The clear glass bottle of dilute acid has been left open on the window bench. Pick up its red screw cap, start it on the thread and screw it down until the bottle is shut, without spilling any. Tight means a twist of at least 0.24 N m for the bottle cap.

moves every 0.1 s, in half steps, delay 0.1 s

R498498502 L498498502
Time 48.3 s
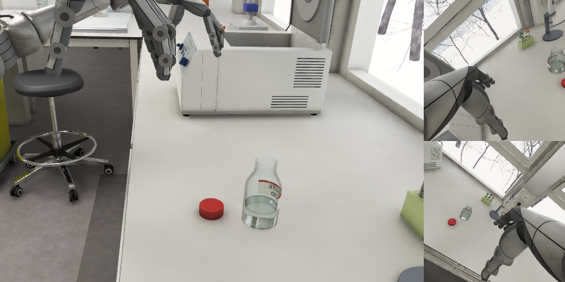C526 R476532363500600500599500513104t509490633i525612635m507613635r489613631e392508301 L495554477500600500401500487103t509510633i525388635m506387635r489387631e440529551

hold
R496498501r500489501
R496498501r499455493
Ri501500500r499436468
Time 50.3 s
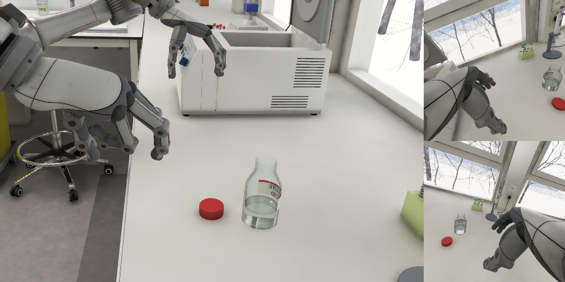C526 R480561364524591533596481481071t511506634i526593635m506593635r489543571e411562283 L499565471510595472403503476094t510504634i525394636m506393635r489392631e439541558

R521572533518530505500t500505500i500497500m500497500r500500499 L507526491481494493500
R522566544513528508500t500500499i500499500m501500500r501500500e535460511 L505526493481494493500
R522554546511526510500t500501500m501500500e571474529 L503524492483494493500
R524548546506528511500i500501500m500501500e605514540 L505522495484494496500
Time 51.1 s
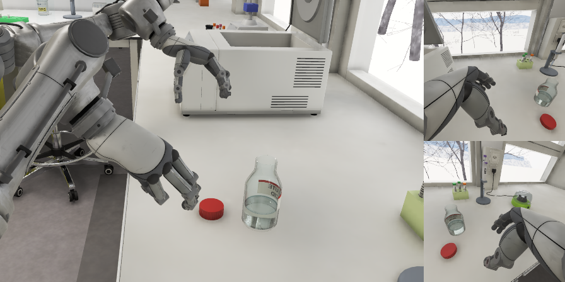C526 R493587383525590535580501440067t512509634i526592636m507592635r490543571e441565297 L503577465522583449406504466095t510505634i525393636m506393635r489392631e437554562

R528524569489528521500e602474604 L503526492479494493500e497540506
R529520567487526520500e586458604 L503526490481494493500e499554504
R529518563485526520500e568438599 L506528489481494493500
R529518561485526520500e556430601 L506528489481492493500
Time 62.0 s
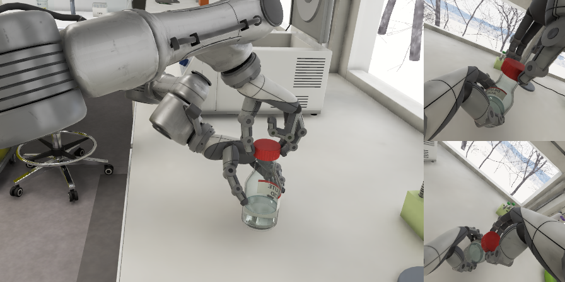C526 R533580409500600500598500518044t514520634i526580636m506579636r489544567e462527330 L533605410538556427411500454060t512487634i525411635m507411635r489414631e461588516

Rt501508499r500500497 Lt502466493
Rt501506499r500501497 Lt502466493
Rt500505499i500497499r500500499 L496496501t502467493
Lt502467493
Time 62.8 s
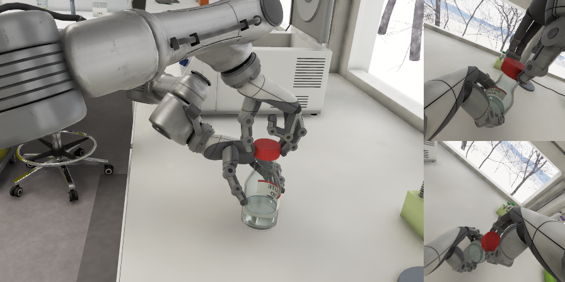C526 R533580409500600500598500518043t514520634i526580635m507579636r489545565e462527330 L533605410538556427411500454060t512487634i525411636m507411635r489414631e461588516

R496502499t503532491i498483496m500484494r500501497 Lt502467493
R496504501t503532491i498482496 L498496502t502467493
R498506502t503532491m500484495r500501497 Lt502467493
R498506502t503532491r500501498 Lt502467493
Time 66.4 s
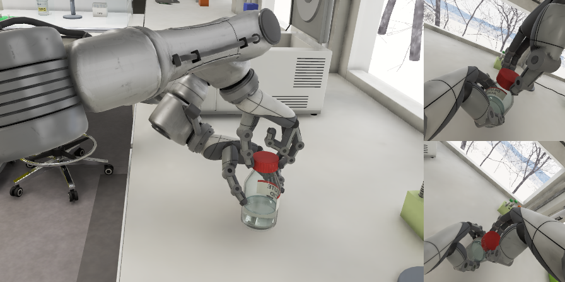C526 R533586409500600501598499517040t514522634i527578635m507578635r489547561e463530329 L533605410538556427411500454060t512487634i525411636m506411635r489414631e461588516

R497504504498572502500t504532491 Lt502467493
R497504504498590500500t504533490 Lt502467493
R497504504498598500500t504533490 Lt502467493
R497502504498600502500t504533490 Lt502467493
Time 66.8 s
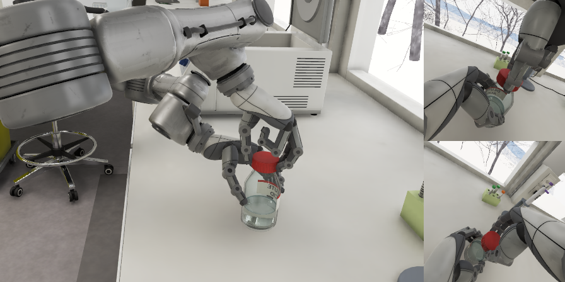C526 R533586409499600501595501468040t514522634i526578635m507578635r489547561e467525341 L533605410538556427411500454060t512487634i525411636m506411636r489414631e461588516

R498502502496600501500t504533490 Lt502467493
R498502502496600501500t504533490 Lt502467493i498519497
R498502502498598500500t504533490 Lt502467493
R498504502498598500500t504533490 Lt502467493
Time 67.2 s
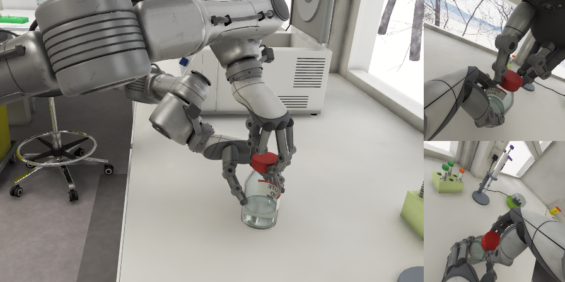C526 R533586409499600501547501412040t514522634i526578635m507578635r489547561e474525360 L533605410538556426411500454060t512487634i525411636m506411636r489414631e461588516

R498504500496600501500t504533490 Lt502467493
R496506499498598502500t504533490 Lt502467493
R498504500498584500500t504533490 Lt502467493
R500502498498568500500t504533490 Lt502467493
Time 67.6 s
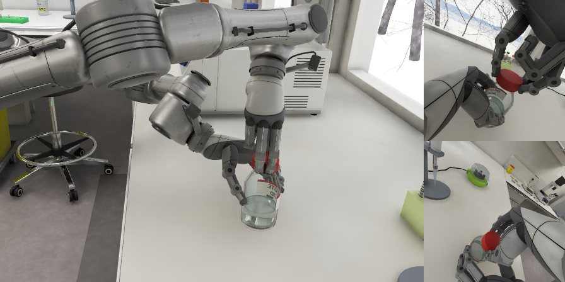C526 R533586409499600500475500403040t514522634i526578635m507578635r489547561e477528378 L533605410538556426411500454060t512487634i525411635m506411636r489414631e461588516

R500500498498540498500t504533490 Lt502466493
R500500498500514498500t504533490 Lt502467493
Rt504533490m500485496 Lt502467493
Rt504533490 Lt502467493
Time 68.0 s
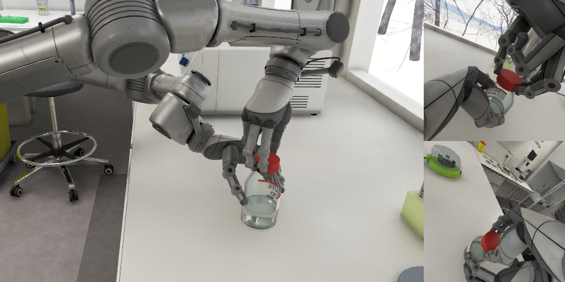C526 R534586409499600500446500416040t514522634i526579635m507578635r489547561e476527387 L533605410538556426411500454060t512487634i525411635m506411636r489414631e461588516

R496498499t503527493i498486497m500488497 Lt502467493
R498498500500498500500t501510498i499495499m500495499 Lt502467493
R498500498500496500500t500499500i500501500m500500499 Lt502467493
R498498498498494500500m500501500 Lt501467493
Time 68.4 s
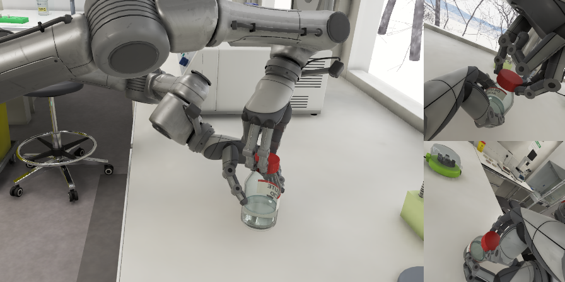C526 R534586409499600500446500416041t514521634i526579635m507578636r489547561e476526387 L533605410538556427411500454060t512487634i525411635m506411636r489414631e461588516

R498496498500488500500i500501500 Lt501467493
R498498500500458500500t500501500i500501500m500501500e488472498 Lt501467493
R496498499500424498500t500499500i500503500m500502500 Lt501467493
R494496501500408498500t499495499i500506500m500506499r500499503 Lt501466493
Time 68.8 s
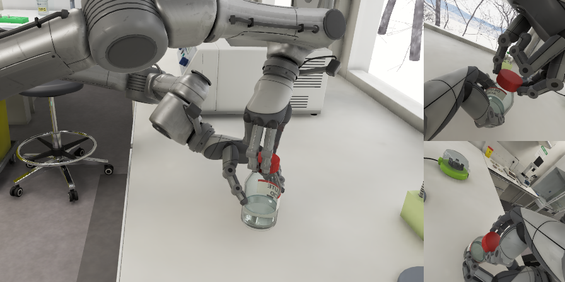C526 R534586409499600500460499408045t513519634i526580635m507580636r489547561e474522386 L533605410538556427411500454060t512487634i525411635m506411636r489414631e461588516

R496494501502404500500t499493500i500507500m500508500r500498506 Lt501466493
R498496500502404500500t499495500i499504500m500505500r500497507e471452447 Lt501466493
R496496501500404500500t500499500r500498507 Lt501467493
R496496501500404500500t500501500 Lt501467493
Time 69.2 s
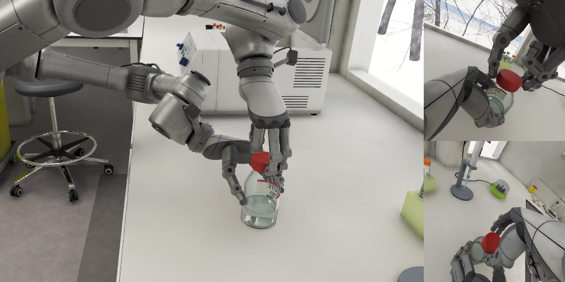C526 R534586409499600500531500405058t512513634i526587635m507587635r489544566e467509375 L533605410538556427411500454060t512487634i525411635m506411636r489414631e461588516

R496496501502404500500r500500503 Lt501466493
R496498499502404500500t500501500 L498498500t501466493
R496498499502404500500r500500501 Lt501466493
R498498500504406501500e486528405 Lt501467493
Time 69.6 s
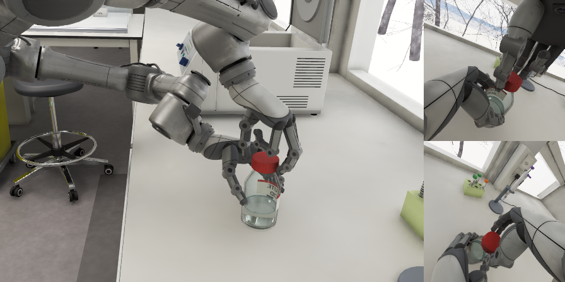C526 R533586409499600499587500451057t513514634i525587635m507587635r489543571e461505357 L533605410538556427411500454060t512487634i525411635m506411636r489414631e461588516

R498498500504406501500 Lt501467493
R498498500504404501500 Lt501466493
R498498498504408501500 Lt501466493i499518498m500511498
R501498496504442499500 Lt501466493r500504500
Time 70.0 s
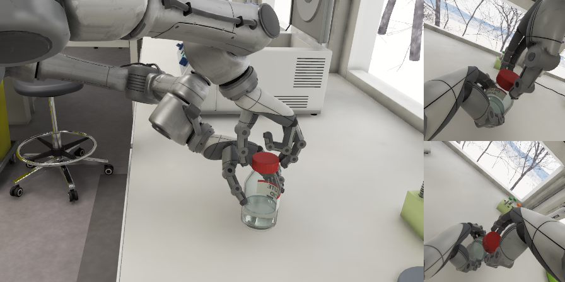C526 R533586410499600498597502523057t513514634i525587635m507587635r489543571e458513336 L533605410538556427411500454060t512487634i525411635m506411636r489414631e461588516

Lt501467493
R498498502502498500500 Lt501467493
R497498504 Lt501467493
Lt501467493
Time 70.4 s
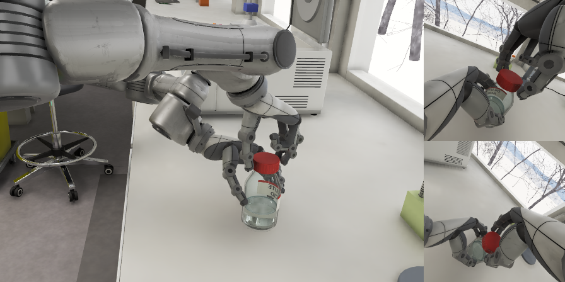C526 R533586409500600499588500547057t513514634i525587635m507587635r489543571e458520330 L533605410538556427411500454060t512487634i525411636m507411636r489414632e461588516

Rt500502500i500499500m500499500 Lt501467493
R498498502500504502500t501505500i500495500m500495500 Lt501467493
R496498501500506502500t501508500i500492500m500492500 Lt501467493r500505499
R495498503500506500500t502510500i500489500m500489500 Lt501467493
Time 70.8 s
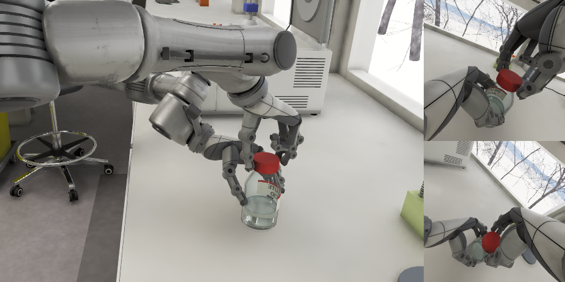C526 R533586409499600500589501546054t513516634i525586635m507586635r489543571e459520330 L533605410538556427411500454060t512487634i525411636m507411636r489414632e461588516

R498498502500508500500t500501500i500499500m500499500 Lt501467493
R498498502500526500500t500509498i499496499m500496498r500500499 Lt501466493
R496500501498548500500t501522495i499491498m500492497r500500497 Lt501466493
R495500503498548500500t502530492i498485497m500486496 Lt501466493
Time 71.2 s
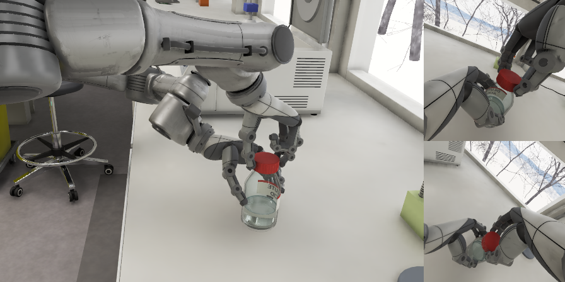C526 R533586409499600500593501536044t514521634i526581636m507581635r489543571e458517332 L533605410538556427411500454060t512487634i525411636m507411636r489415631e461588516

R497502504498540500500t502528493r500500497 Lt501467493
R498502502498534500500t502530491i498483496m499484495r500500497 Lt501467493
R498502500498532500500t502530491r500500497 Lt501467493
R498504502498532500500t502530491r500500497 Lt501466493
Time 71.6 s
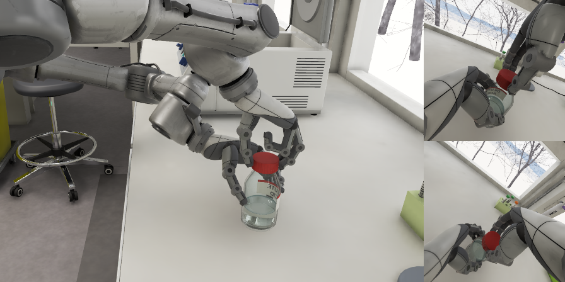C526 R533586409499600500600501505041t514523634i525580635m507579635r489544567e459511339 L533605410538556426411500454060t512487634i525411636m507411636r489415631e461588516

R497504504498536500500t502530492r500501497 Lt501466493
R500504502498558500500t502530492m500486496r500501497 Lt501467493
R500504502498582500500t502530492r500501497 Lt501467493
R497504504498572500500t502531491 Lt501467493r500504500
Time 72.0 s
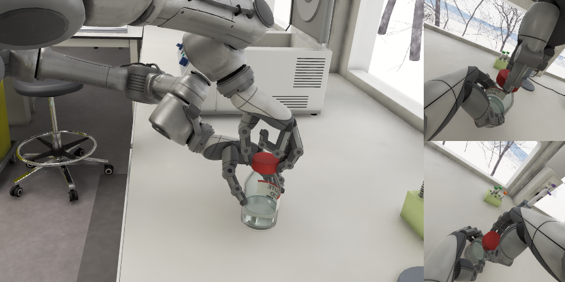C526 R533586409499600501596501473040t514522634i525579635m506579635r489544563e460508348 L533605410538556427411500454060t512487634i525411636m507411636r489415631e461588516

R498504502498548500500t502531491r500501498 Lt500467493
R498504500498536500500t502531491 Lt500467493
R498504500498532500500t502531491r500502499 Lt500467493
R498504502498532502500t502531491 Lt500467493
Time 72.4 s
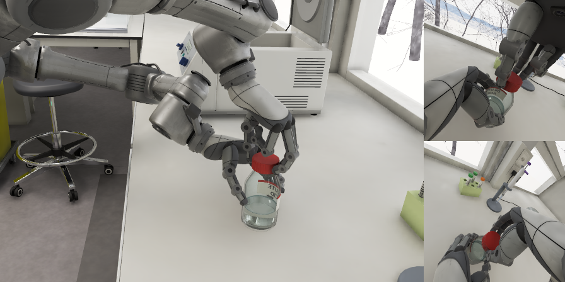C526 R533586409500600501576501436040t514522634i525579635m507579635r489545561e463507360 L533605410538556427411500454060t512487634i525411636m507411636r489414631e461588516

R498504502498536502500t502531491 Lt500467493
R500506500498558500500t502531491 Lt500467493
R500504500498582500500t502531491 Lt500467493
R500504502498580500500t502531491 Lt500467493m500512497
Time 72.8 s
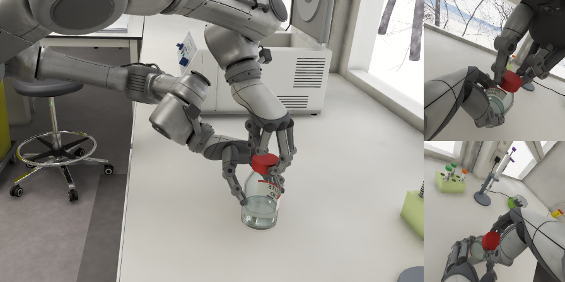C526 R533587409500600500552500415040t514522634i525579635m507579635r489547560e466509368 L533605410538556427411500454060t512487634i525411636m507411636r489414631e461588516

R498506500498566500500t502531491 Lt500467493
R496506497500558502500t502531491 Lt500467493
R498504498500556502500t502531491 Lt500467493
R498506498498556500500t502531491 Lt500467493
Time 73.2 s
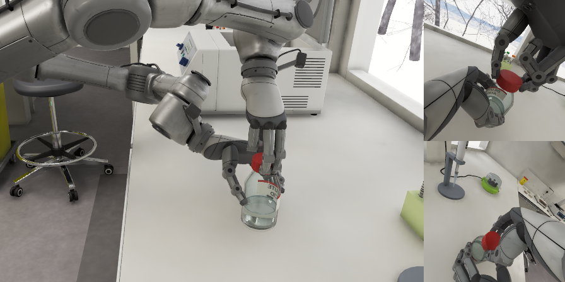C526 R533587409500600500501500400040t514522634i526579635m507579635r489547560e471516378 L533605410538556426411500454060t512487634i525411636m507411635r489414631e461588516

R498506498498556500500t502531491 Lt500467493
R498506498500544500500t502531491 Lt500466493
R498506498500528502500t502531491i498485497 Lt500467493
R498506498498522502500t502531491 Lt500467493
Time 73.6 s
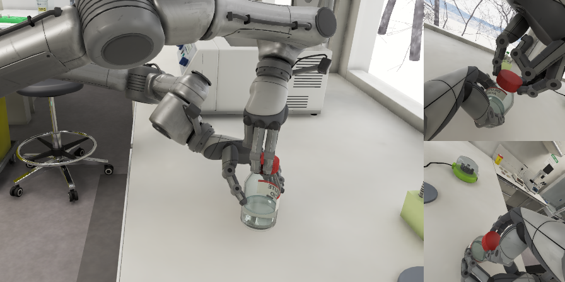C526 R534587409500600500464500407040t514522634i526579635m507579635r489547560e474523383 L533605410538556426411500454060t512487634i525411636m507411636r489414632e461588516

R498498500500492498500t502531491 L498498500500500500500t500467493
Rt502531491 Lt500467493r501505499
Rt502531491 Lt500467493
Rt502531491 Lt500467493
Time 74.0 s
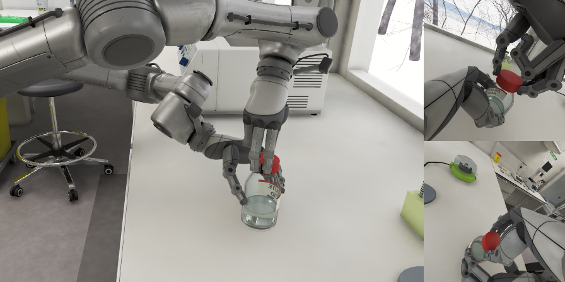C526 R534587409501600500464501407040t514522634i526579635m507579635r489547560e474523383 L533605410537556426411499455060t512487634i525411636m507411635r489415631e461588517

Rt502531491 Lt500467493
R496500499500506500500t502531491 Lt500467493r500504500
R496500499500516500500t502531491 Lt500467493
R498500500500524500500t501528492i498486497m500487496 Lt500466493
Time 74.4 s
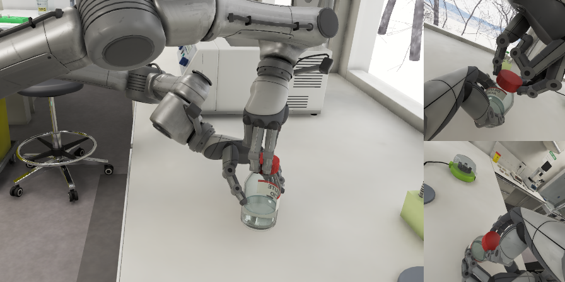C526 R534587409500600500462501407040t514522634i526579635m507579635r489547560e475523383 L533605410537556426411499455060t512487634i525411636m507411635r489415631e461588516

R498500500500526500500t502531491i498485497m499486496e509526524 Lt500467493
R498500500500522500500t502531491 Lt500467493
Rt502531491e503512519 Lt500467493
Rt502531491 Lt500467493
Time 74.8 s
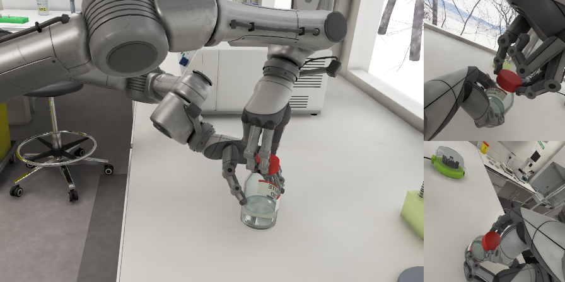C526 R534587409500600500448500415040t514522634i527579635m507579635r489547560e475526386 L533605410536556426410499456060t512487634i525411636m507411635r489414632e461588517

Rt502531491 Lt500467493
Rt502531491i497485496m499485495 Lt500467493
R496500499500502500500t501516497i499492499m499492498 Lt500483498i499509499m499506499r500502500
R496500499500500500500t500501500i500500501m500499500 Lt500501500i500501500m500501500r500501500
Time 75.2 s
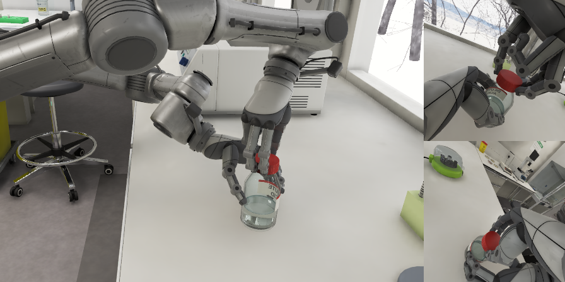C526 R534586409500600500447500415040t514522634i527579635m507579635r489547560e475525386 L533605410536556426410499456060t512487634i525411636m507411635r489414632e461588517

R498500500500498500500t500499500i500501500m500501500 Li500499500m500499500r500499500
R498500500500498500500 Li500499500
Rt500500499i500501500m500501500 Lt500499500i500499500m500499500r500498500
R498500500500500500500t500499500i500501500m500501500 Lt500500499i500499500m500499500r500498500
